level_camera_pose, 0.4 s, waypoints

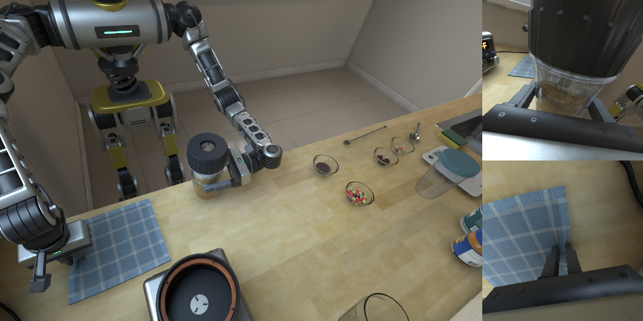R -315 618 215, -3 100 7, -87 1 -48, 14. L -38 549 433, -93 14 -34, -34 0 94, 86. Camera 633, 9 74 67, 99 -12 0
R421654304497600507413501452014 L490637358407514466466500594086

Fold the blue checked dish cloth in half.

R422655305497600507412501452007 L490637358407514466466500594076
